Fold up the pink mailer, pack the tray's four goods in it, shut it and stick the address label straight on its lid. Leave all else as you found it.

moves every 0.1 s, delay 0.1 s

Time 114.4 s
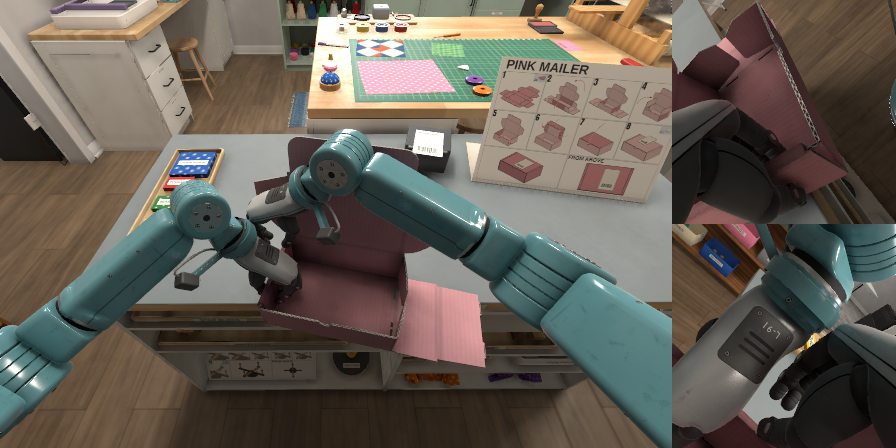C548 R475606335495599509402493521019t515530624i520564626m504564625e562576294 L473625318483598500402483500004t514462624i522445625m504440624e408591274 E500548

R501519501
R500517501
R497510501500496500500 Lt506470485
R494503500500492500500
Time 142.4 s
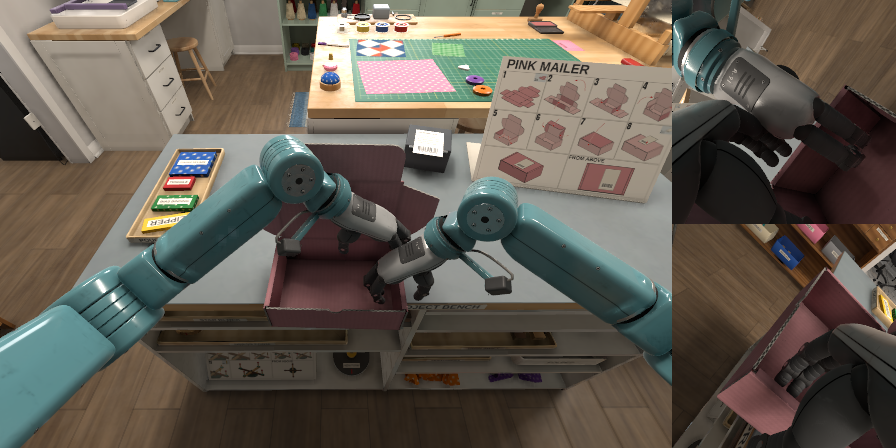C548 R530617315509600500400509504050t515514625i521579625m504579626e603583273 L513605328506597523401503510074t515498625i522410626m504409626e431585289 E500548

R526468500501513507500 L476531502507503502500i500498500m500499500
R531475500500516505500 L491537508503502501500
R533480500500517503500 L498535514
R534481500500517503500 L500528518
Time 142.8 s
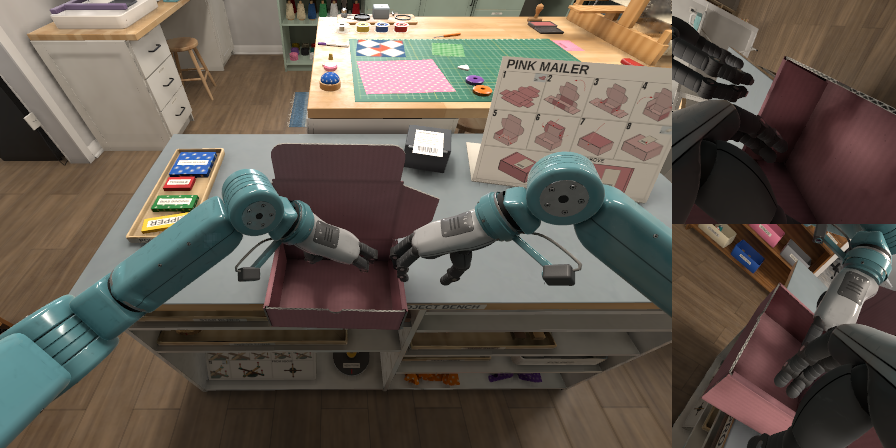C548 R539603315498600502402498521050t515514625i521579625m504579626e614577266 L502616329505594533401500515080t515501624i521405625m504406625e420590282 E500548

R524486501500514502500 L500518520
R511494503500509501500 L500507521500499500500
R501499505500506500500 L500501523
R499500505500505500500 L500500524501499500500
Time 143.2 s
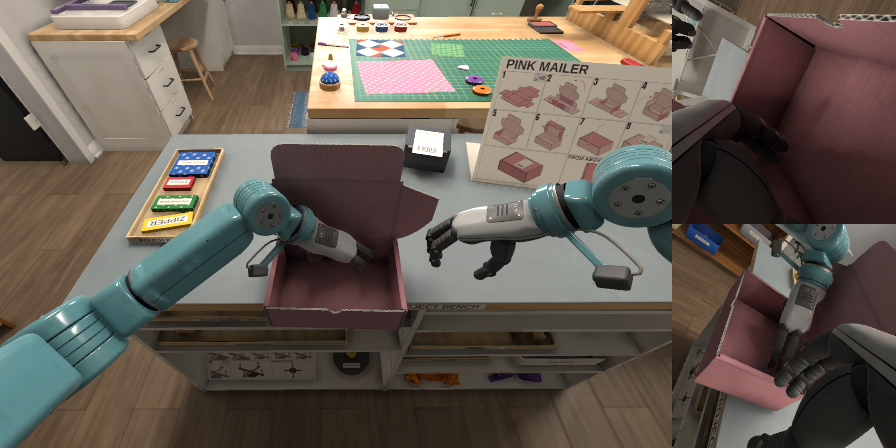C548 R549597316495600503409494540050t515514625i521579625m504579626e622572259 L502625338505594533401500515080t515501624i521405625m504406625e423590283 E500548

R499500505500504500500 L499500523
R499500505500504500500 L499500523500499500500
R499500505500505500500 L500500523
R499499504500505500500 L500500523500499500500
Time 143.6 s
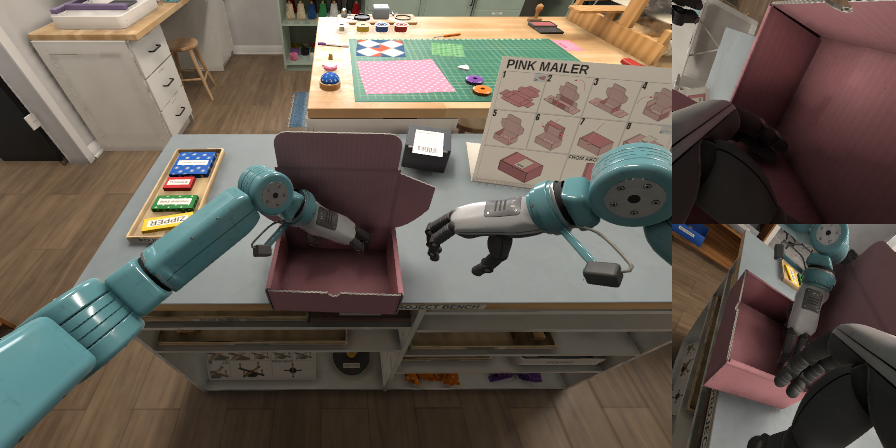C548 R549597318496600503411494546050t515514625i521579625m504579626e621572260 L502625348505594533401500514080t515501624i521405625m504406625e428586287 E500548

R499499504500505500500 L500500523
R499500504500505500500 L500500523501499500500
R499500505500505500500 L499500521
R499499505500505500500 L499499517500499500500
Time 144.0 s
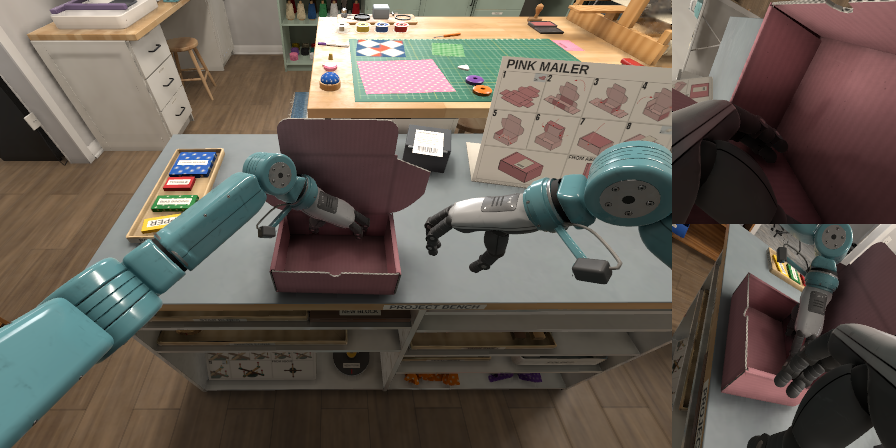C548 R548597320496600504415495553050t515514625i521579625m504579626e621573260 L502625357504594533401500513080t515501624i521405625m504406625e434582291 E500548

R499499505500505500500 L500492501500499500500
R499499504500504500500 L500483481
R499499504500504500500 L500471470
R499499504500505500500 L500459473
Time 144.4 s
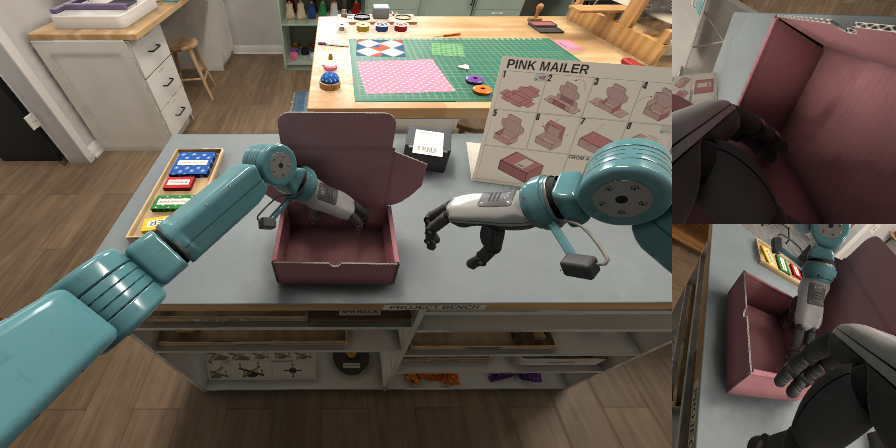C548 R548596321496600504419495559050t515514625i521579625m504579626e620573261 L502621358504594534401500512080t515501624i521405625m504406625e433581292 E500548

R499500505500505500500 L496455478499497500500
R499500505500505500500 L489459480497492499500
R499499504500505500500 L481471483495487497500
R499499504500505500500 L475484487495484497500
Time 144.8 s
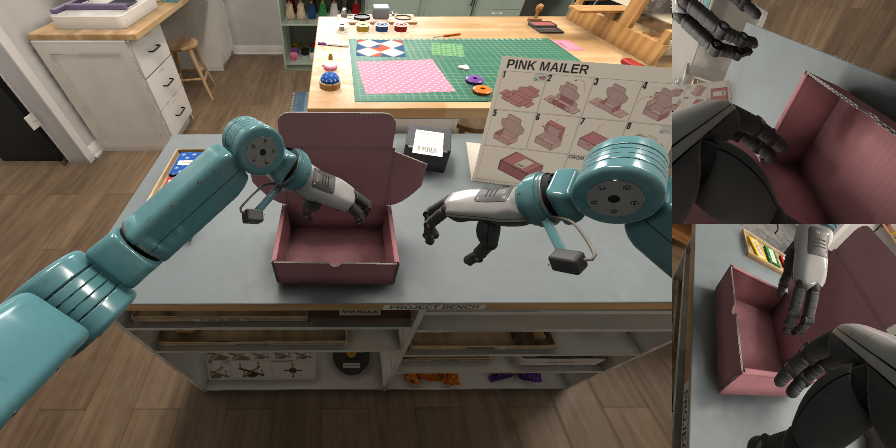C548 R547596324496600504424495564050t515514625i521579625m504579626e619574263 L500603347503594533400501506080t515501624i521405625m504406625e425580291 E500548

R499500505500505500500 L473493490494482497500
R499500505500505500500 L473496491494482496500
R499499504501505500500 L473497491494482496500
R499499504501505500500 L472497492494482497500
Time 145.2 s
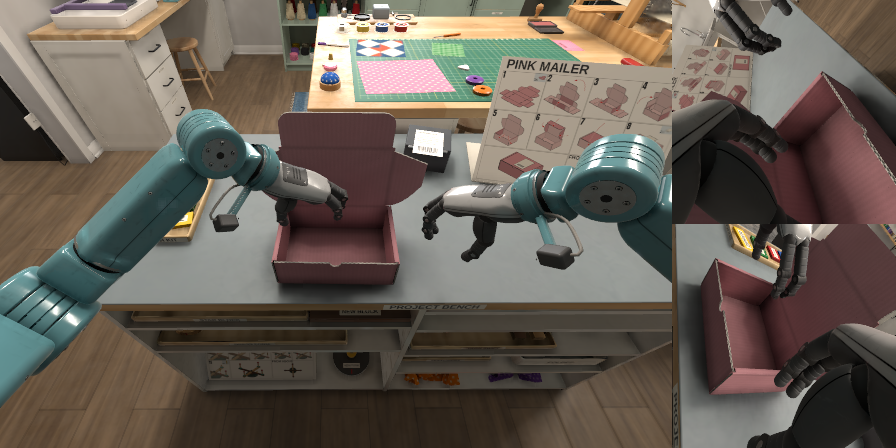C548 R547596325496600504429495570050t515514625i521579625m504579626e618574264 L489599342500597525402505481080t515501624i521405625m504406625e415582286 E500548

R499499504500505500500 L472497492495482497500
R499499505500504500500 L473498491495482497500
R499499505500504499500 L473498491494482497500
R499500505500505500500 L472497492494482497500
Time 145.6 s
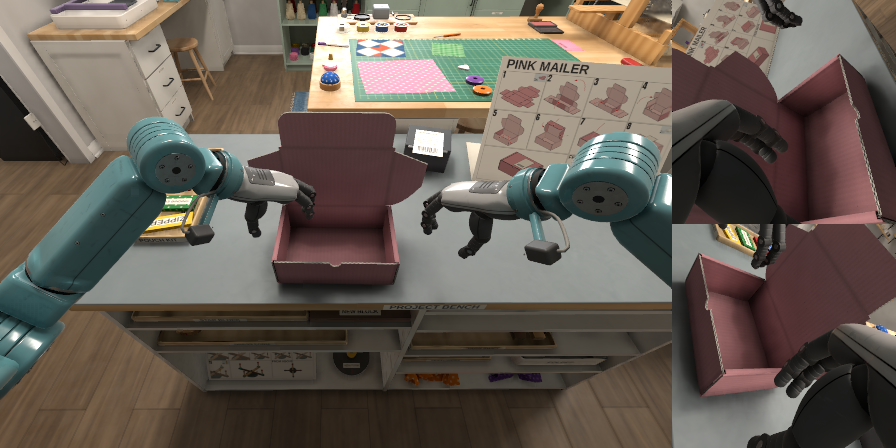C548 R547595327497600505434494575050t515514625i521579625m504579626e617575265 L477597338499598518411508455080t515501624i521405625m504406625e406584280 E500548

R499500505500505500500 L472497492494482497500
R499500504500505500500 L472497491495481497500
R499499504500505500500 L472497491495481497500
R499499504500505500500 L472497491494482497500
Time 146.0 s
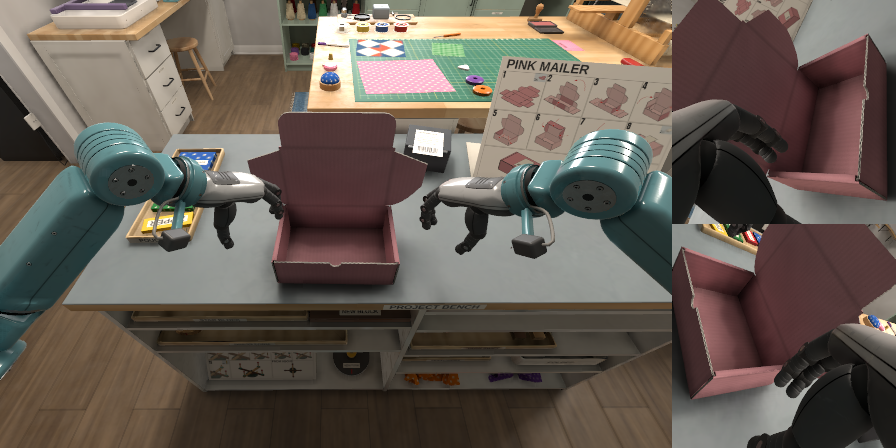C548 R546595329497600505439494579050t515514625i521579625m504579626e615576267 L465596334500600509427507432080t515501624i521405625m504406625e398584273 E500548

R499499504500504500500 L480498494496487497500
R500500502 L491500497498494499500
hold
hold
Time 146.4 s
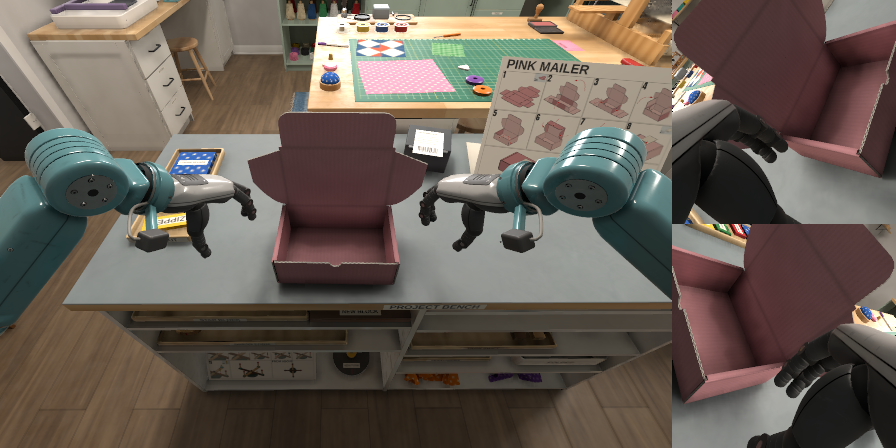C548 R546595331497600505444494583050t515514625i521579625m504579626e614576268 L456595332503600504442505419080t515501624i521405625m504406625e394584269 E500548

hold
hold
R500500499
R500499498
hold
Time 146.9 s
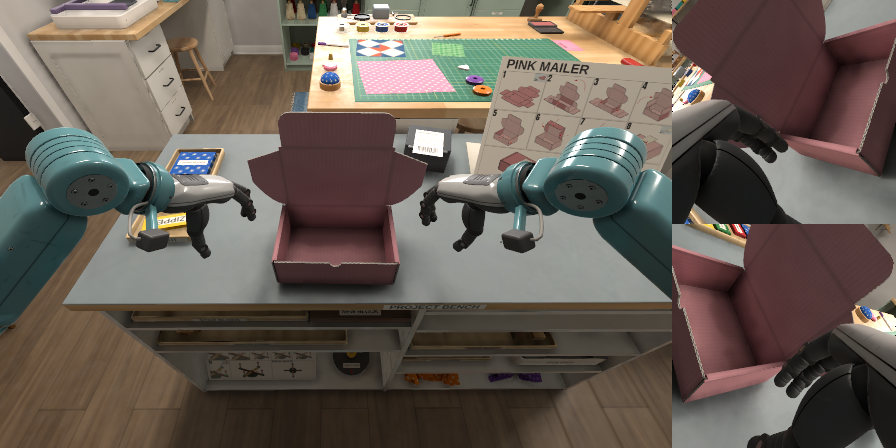C548 R546595331497600505444494582050t515514625i521579625m504579626e614576268 L456595332503600504442505419080t515501624i521405625m504406625e394584269 E500548

hold
L498500503500499500500m500501500
L485502514500496500500t500494500i500506500m500506500
L471504526500492500500t500488500i500512500m500512500
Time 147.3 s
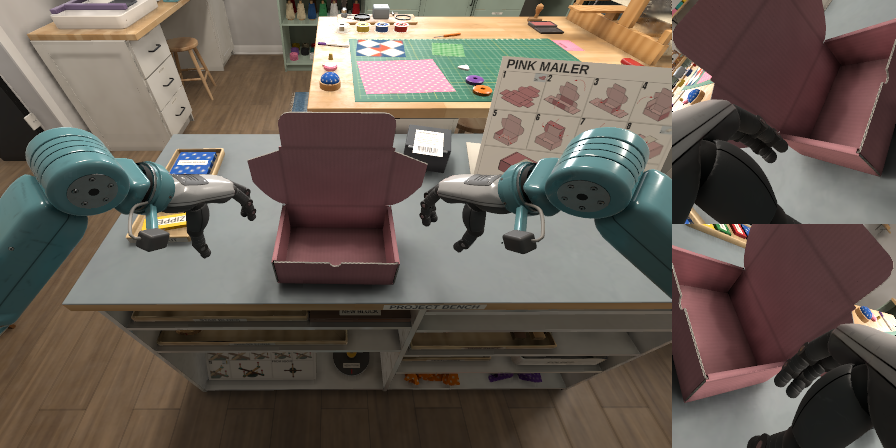C548 R546594330497600505444494583050t515514625i521579625m504579626e614576268 L456595332502600504442505418080t515501624i521405625m504406625e394584269 E500548

L464505532499489500500t500492500i500506500m500506500
L463505533499488500500t500493500i500503500m500502500
L463505534500489500500t500499500i500502500m500502500
L463506533500489501500t500498500m500502500
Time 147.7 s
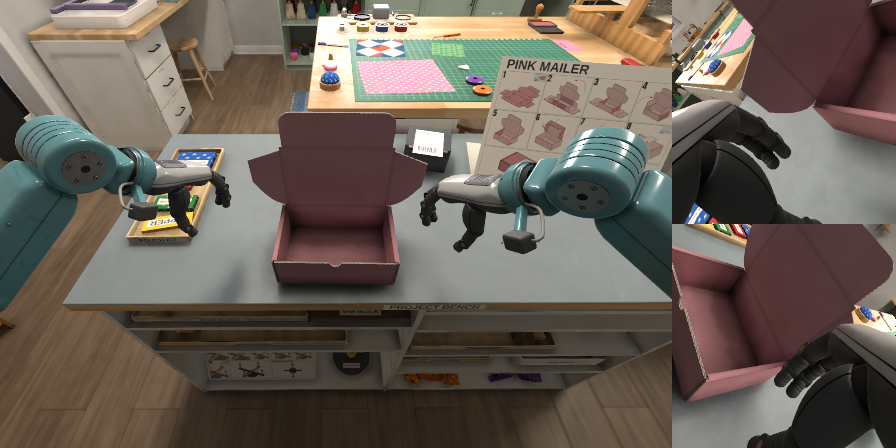C548 R546594330497600505444494582050t515514625i521579625m504579626e614576268 L442597344502600503454504411062t515491624i521414625m504414625e392581269 E500548

L463506533500489501500t501487499i500509499m500506499
L464505533500489501500t500499500i500501500m500501500
L464505533500489501500t500490499i500507500m500504500
L464505533500489501500t499505500i500498500m500499500
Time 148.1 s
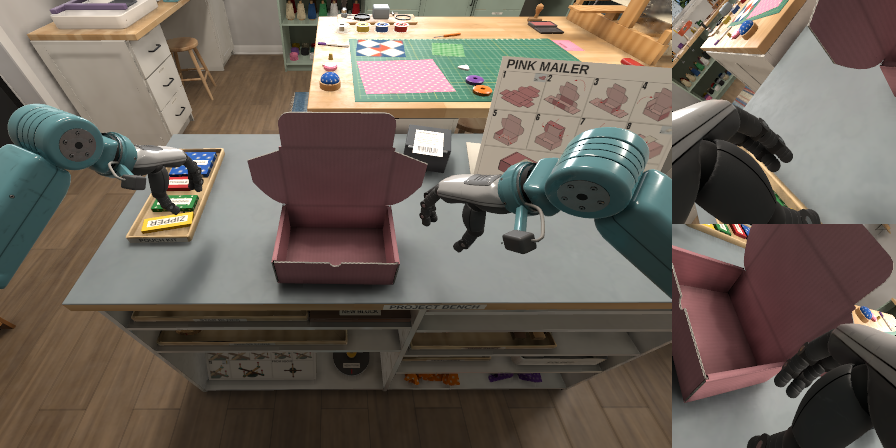C548 R546594330497600505444494582050t515514625i521579625m504579626e614576268 L427600359501600502469502405049t516483624i521420625m504418625e393579273 E500548

L464506533500488500500m500499500
L464506533500488500500
L464508533500489501500t500503500
L466512531501490501500
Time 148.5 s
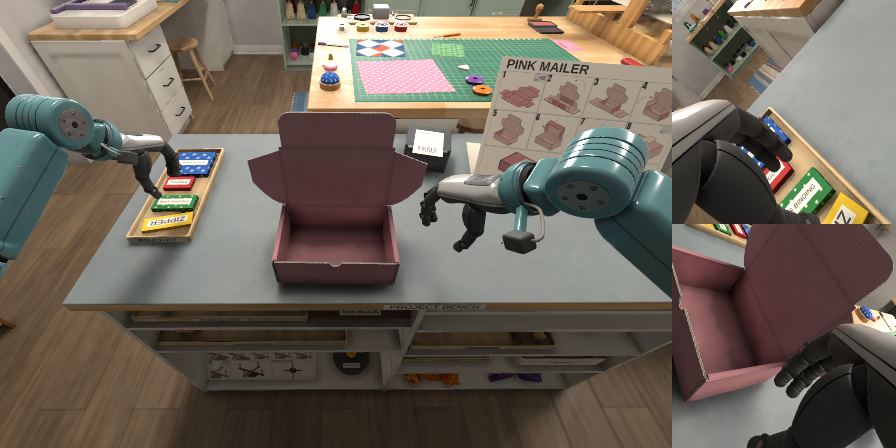C548 R546594330497600505444494582050t515514625i521579625m504579626e614576268 L411602373501600501486501401054t515487624i521419625m504418625e397574280 E500548

L475524523501492501500
L485533514500495501500
L493524507
L498509503
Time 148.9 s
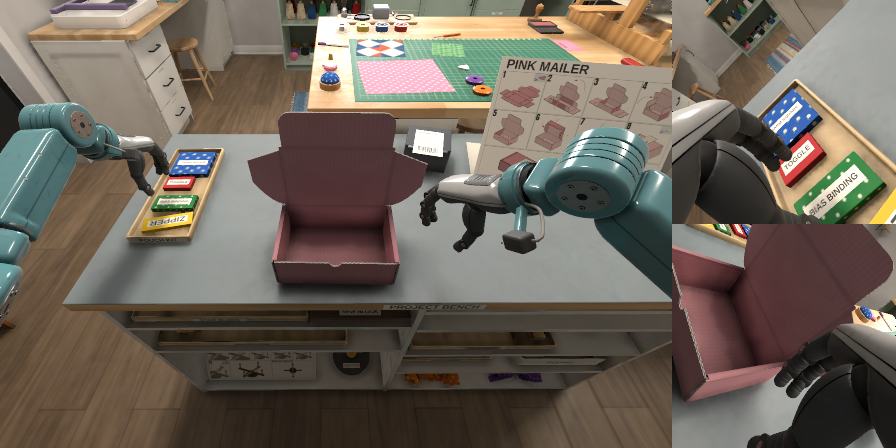C548 R546594330497600505444494582050t515514625i521579625m504579626e614576268 L400612383501600501497501400055t515488624i521418625m504418625e403570287 E500548

hold
hold
L502515501500499500500
L503529501500497500500
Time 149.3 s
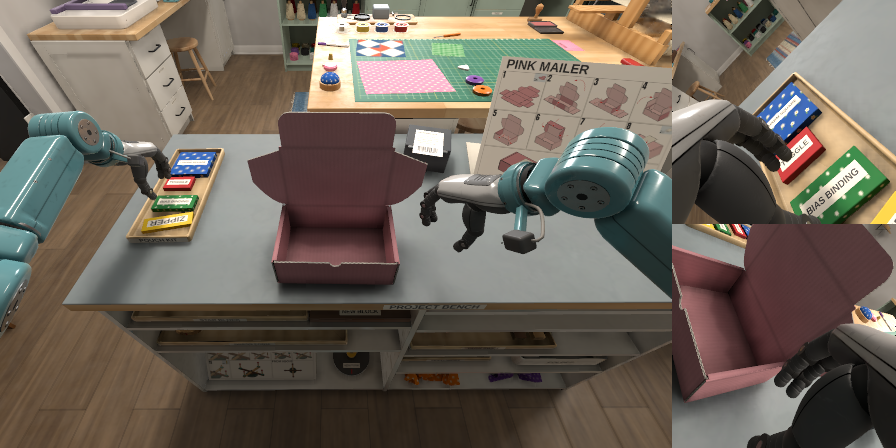C548 R546594330497600505444494582050t515514625i521579625m504579626e614576268 L399614384500600501498501400055t515488624i521418625m504418625e404570288 E500548

L503530500
L502522500
L500517500
L500514500
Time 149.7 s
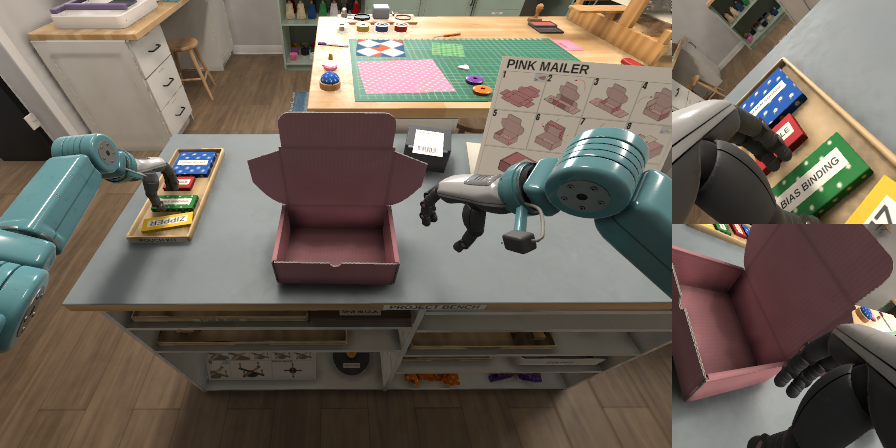C548 R546594330497600505444494582050t515514625i521579625m504579626e614576268 L400625384500600501500501400055t515488624i521418625m504418625e407573288 E500548

L501508500
L500503500
hold
hold
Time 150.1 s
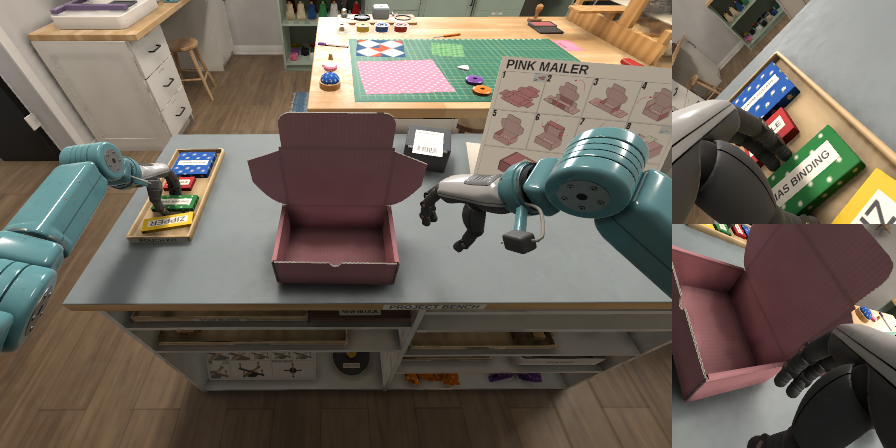C548 R546594330497600505444494582050t515514625i521579625m504579626e614576268 L400628384500600501500501400056t514489624i521418625m504418625e408573289 E500548

Lt501496500i500503500m500503500
Lt501494500i500505500m500505500
Li500505500
Li500505500m500505500
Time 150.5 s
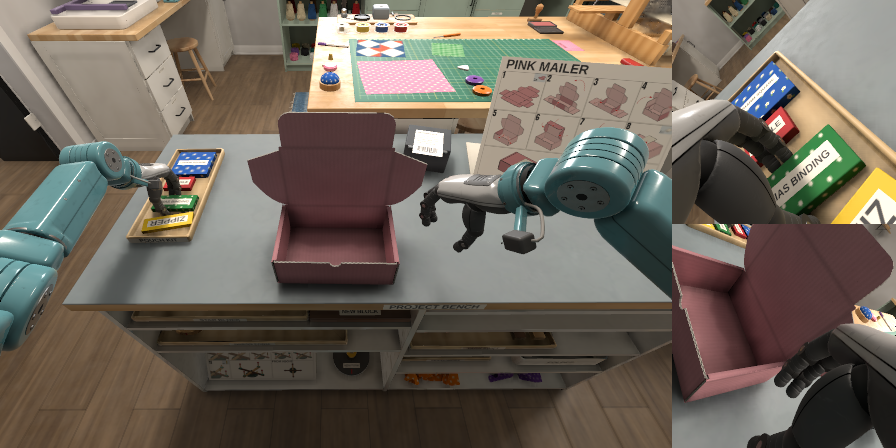C548 R546594330497600505444494582050t515514625i521579625m504579626e614576268 L400628384500600501500501400052t515488624i521422625m504421625e408573289 E500548

Lt500495500i500504500m500505500
Lt500495500i500504500m500505500
Lt501500500i500499500m500505500
Lt501497500i500501500m500499500
Lt501493500i500503500m500500499
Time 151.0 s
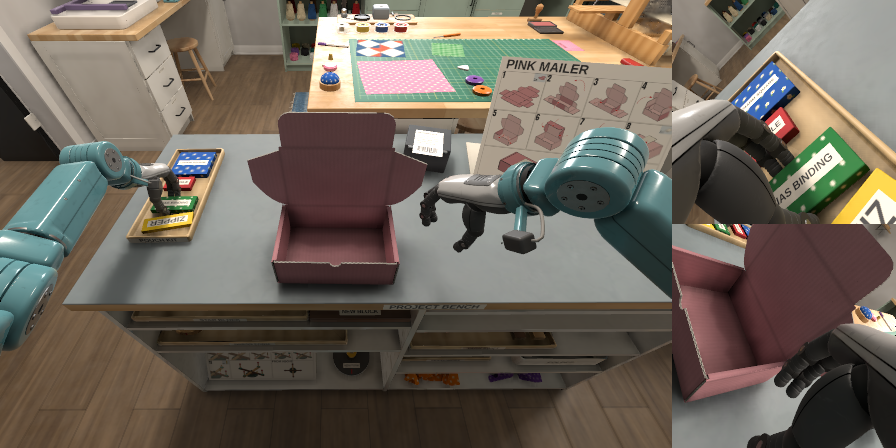C548 R546594330497600505444494582050t515514625i521579625m504579626e614576268 L400628384500600501500501400046t515487624i521426625m504426625e408573289 E500548

Lt501488499i500506499m500501499
Lt501488499m500503499
Lt501488499i500506499m500504500
Lt501488499
hold
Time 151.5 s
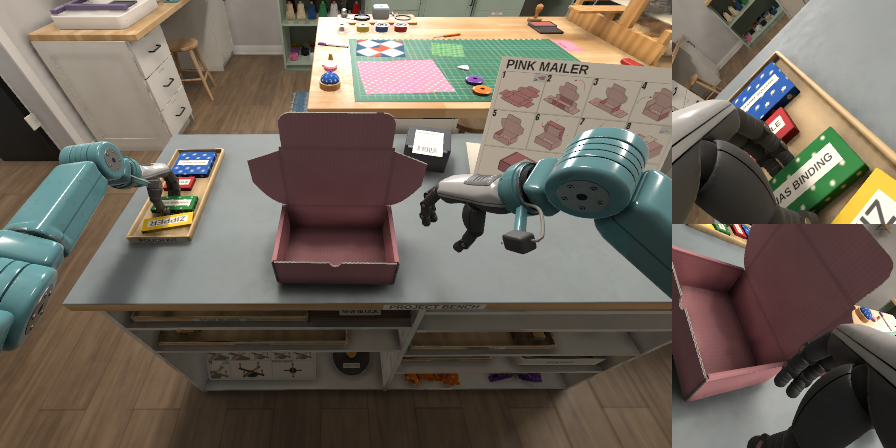C548 R546594330497600505444494582050t515514625i521579625m504579626e614576268 L400628384500600501500501400044t515485624i521426625m504426625e408573289 E500548

Li500506499
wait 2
L500494500
L500483500
L501466499
L504456497501501500500
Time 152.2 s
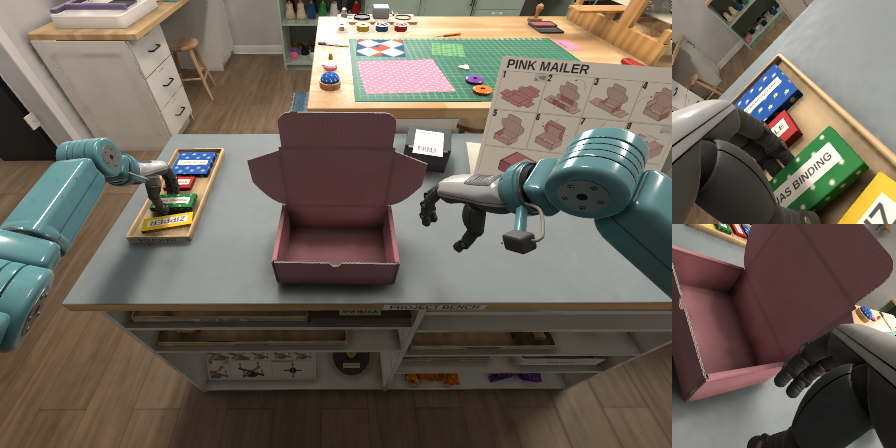C548 R546594330497600505444495582050t515514625i521579625m504579626e614576267 L400625384500600501500501400044t515485624i521426625m504426626e407573288 E500548

L514459487501506500500
L526468476500511500500
L533479468500514500500
L537487466500515499500e483510478
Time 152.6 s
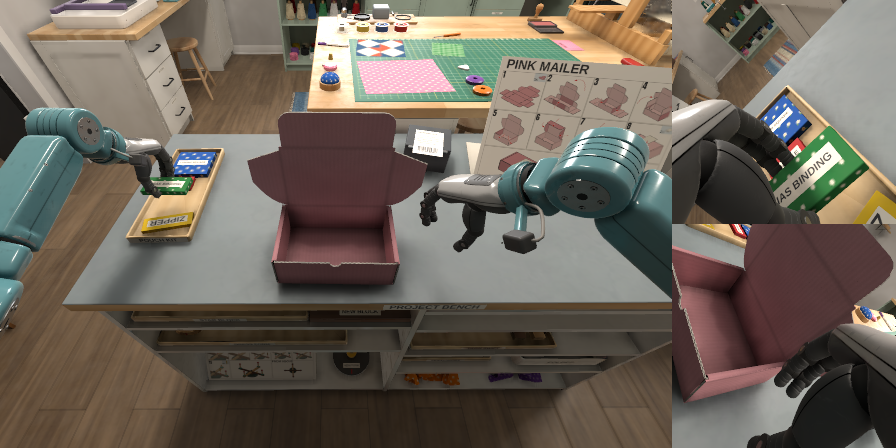C548 R546594330497600505444494582050t515514625i521579625m504579626e614576268 L406608379500600502492502400043t515485624i521426625m504426626e400574283 E500548

L538491465500516499500
L538491464500516499500
L538492464500516499500
L539492464500516499500
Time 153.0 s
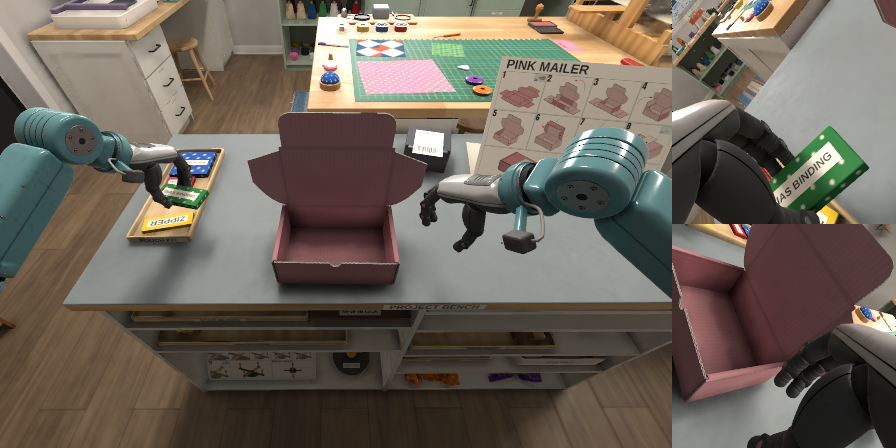C548 R546595330497600505444494582050t515514625i521579625m504579626e614576268 L422603364500600503470503405043t515485624i521426625m504426626e394578274 E500548

L539492465500516499500
L539491465499516499500
L538491465499516499500
L538491465500516499500
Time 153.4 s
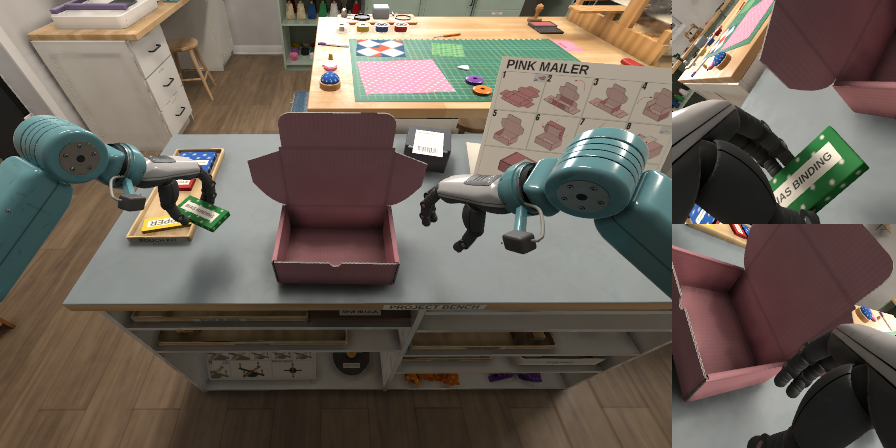C548 R546595330497600505444494582050t515514625i521579625m504579626e614576268 L438600348502600504449504414043t515485624i521426625m504426626e392581270 E500548

L538492464500516499500
L536492467500515499500
L523495480500510499500
L508498493
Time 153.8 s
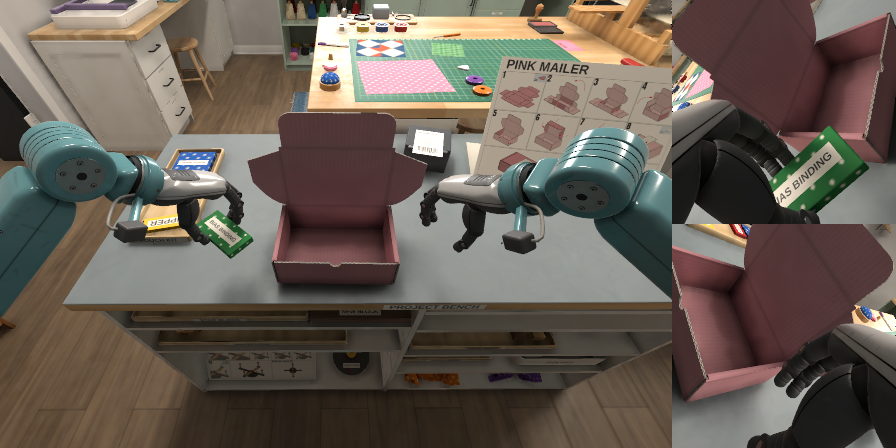C548 R546595330497600505444494582050t515514625i521579625m504579626e614576268 L454596333503600504431505428043t515485624i521426625m504426626e392582269 E500548

hold
hold
hold
hold
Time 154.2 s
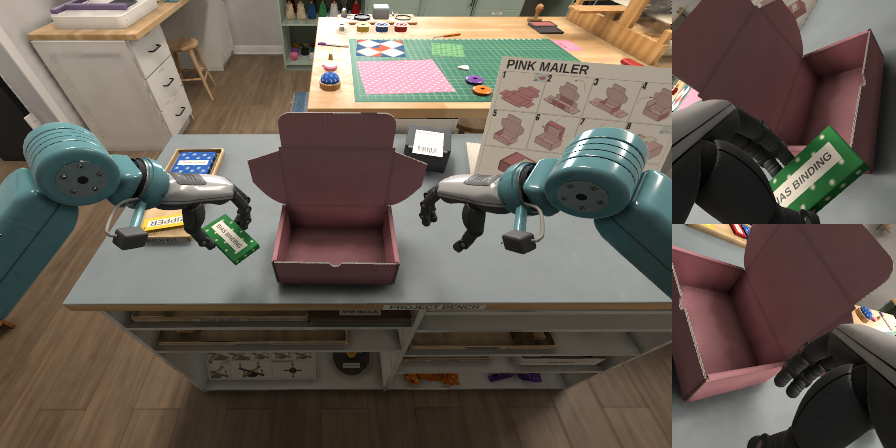C548 R546595330497600505444494582050t515514625i521579625m504579626e614576268 L456595332504600504429505430043t515485624i521426625m504426626e392582269 E500548

L513502507500508500500
L525504513499515501500
L531506516499518501500
L530505515500519501500
